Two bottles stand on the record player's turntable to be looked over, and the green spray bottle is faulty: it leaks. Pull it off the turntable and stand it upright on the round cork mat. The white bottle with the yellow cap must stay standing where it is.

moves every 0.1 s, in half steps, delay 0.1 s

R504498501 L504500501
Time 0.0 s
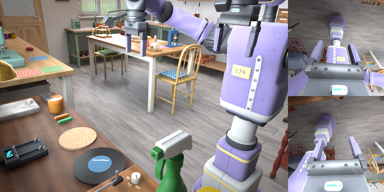C524 R496542426500600500435500576068e523509474 L554528373500600500435500576068e608492359

R508500492498500502500 L510500500
R514502479495500507500 L520500500
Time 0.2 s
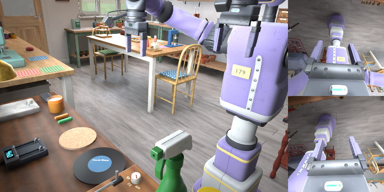C524 R496542426500600500435500576068e523509474 L554528373500600500435500576068e608492359

R523504456488498513500 L541498501
R532506432482498518500 L560498501
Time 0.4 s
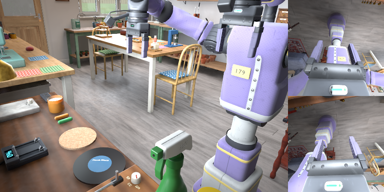C524 R497542423496600497435500576068e522509474 L557528373500600500435500576068e609492358

R539508416478498523500 L572498501
R543510407475498526500 L578498501
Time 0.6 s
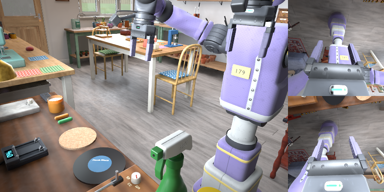C524 R501543414489599490434500575068e522508473 L564528374500600500435500576068e615491356

R542510403473498524500e499486459 L580500503
R543510405475498524500 L580500503
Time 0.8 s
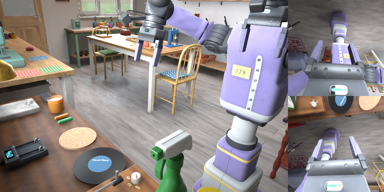C524 R505545404479596481434500575068e522507469 L572528374499600500435500576068e622492353

R544508404475496526500 L578498501e561512491
R544508404473496526500 L572498503e558516493
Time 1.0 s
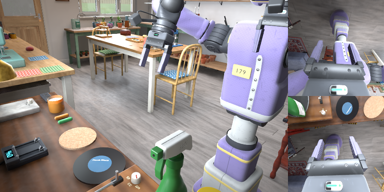C524 R509546393470592473433500575068e522505464 L581528374499600500435500576068e629493352

R543508405473498526500 L560498503e544516494
R543508405473496526500 L542498503
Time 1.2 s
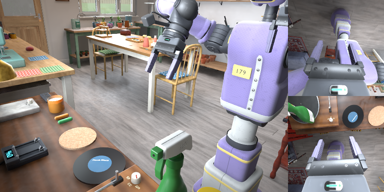C524 R514547382461585464433500574068e523504457 L588528374499600500435500576068e636495351

R543506407473496526500 L521500502
R543506409473498526500 L507500503
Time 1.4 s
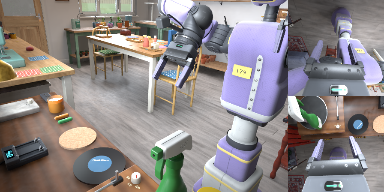C524 R518548372453577456432500573068e525503448 L592528374500600500435500576068e640496351

R543506409473496526500
R543506407473496526500
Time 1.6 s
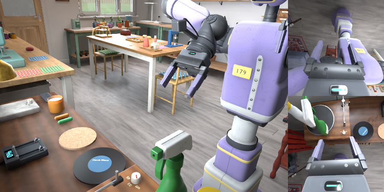C524 R522549361446568449431500573068e527503439 L592528373500600500435500576068e640497350

R536506410475498524500
R527508416477498524500
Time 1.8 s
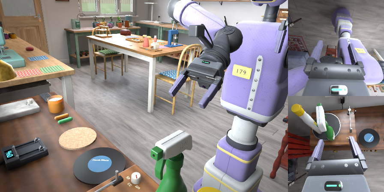C524 R527550351441557443431500572068e532505429 L592528373500600500435500576068e640497351

R512510434480496521500
R494512452485496514500
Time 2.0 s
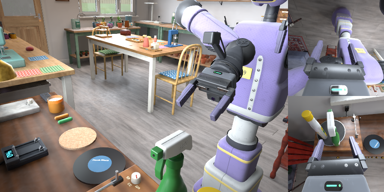C524 R529551341437547439430500572068e536509421 L592528373500600500435500576068e640497351

R488510472492498508500
R490506490
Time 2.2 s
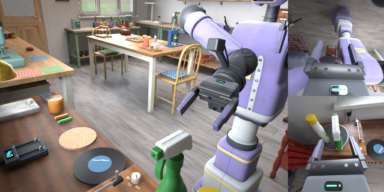C524 R528553336436542436429500571068e539512417 L592528373500600500435500576068e640496351

R494500499
R498498502498500500500
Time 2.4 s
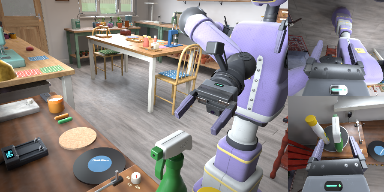C524 R527553335435541436429500571068e539514416 L592528373500600500435500576068e640496351

hold
hold
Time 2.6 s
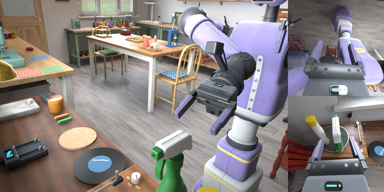C524 R527553335435541435429500571068e539514416 L592528373500600500435500576068e640497351

hold
L501498504
R501498506 L501498506
R502496508 L502496508
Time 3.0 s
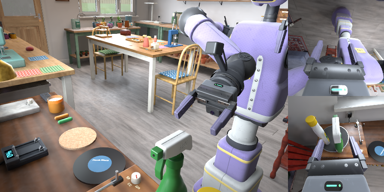C524 R527553335435541435429500571068e539514416 L592528373500600500435500576068e640497351

hold
hold
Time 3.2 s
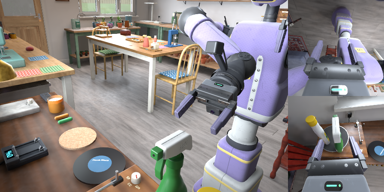C524 R527553336435541435429500571068e539514416 L592528374500600500435500576068e640496351

hold
R491504498
R481510488500502500500
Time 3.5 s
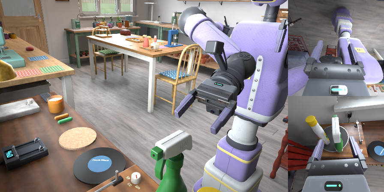C524 R527553336435541435429500571068e539514416 L592528374500600500435500576068e640496351

R470516474500504500500
R460522466500506500486
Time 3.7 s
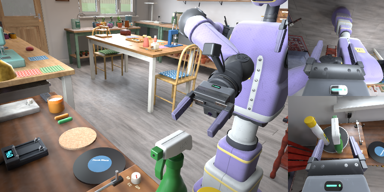C524 R525554334435541436430500571068e539515415 L592528374500600500435500576068e640496351

R460522466
R467518472498502500500
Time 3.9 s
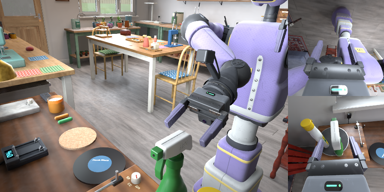C524 R520557330433541438432500573068e541520412 L592528374500600500435500576068e640496351

R479512486
R489504496500502502460
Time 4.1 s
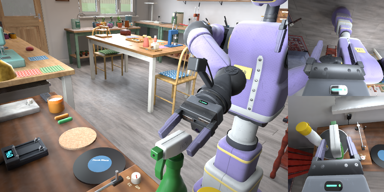C524 R516559326433541438432500574054e543524410 L592528374500600500435500576068e640496351

R496500501500500502460
R498500502500500500460
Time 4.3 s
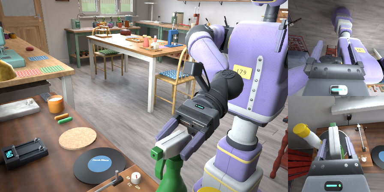C524 R515560325432541439433500574040e545525409 L592528374500600500435500576068e640496351

hold
hold
